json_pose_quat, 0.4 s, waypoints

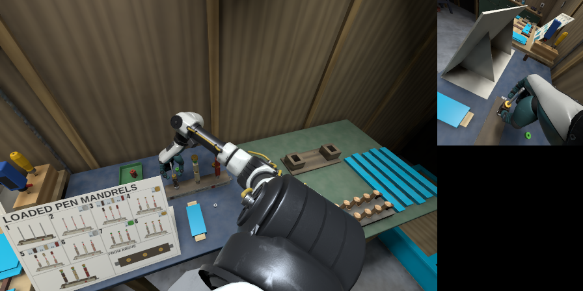R 430 -372 927, -20 17 -97, 64 77 0, 18, tips 15 24 124, 15 70 125, 6 43 74, -10 40 66, -21 39 60. Base. Head -58 45. Camera 35 -75 1552, 38 -60 -71, -85 -53 0
{"arm": {"position": [0.430, -0.372, 0.927], "rotation": [0.123, -0.337, -0.932, -0.045], "gripper": 0.018, "thumb": [0.015, 0.024, 0.124], "index": [0.015, 0.070, 0.125], "middle": [0.006, 0.043, 0.074], "ring": [-0.010, 0.040, 0.066], "little": [-0.021, 0.039, 0.060]}, "base": [0.000, 0.000, 0.000], "head": [-1.009, 0.782]}

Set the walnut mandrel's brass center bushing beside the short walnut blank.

{"arm": {"position": [0.431, -0.372, 0.927], "gripper": 0.009, "thumb": [0.015, 0.030, 0.124], "index": [0.015, 0.062, 0.125], "ring": [-0.010, 0.040, 0.065]}}
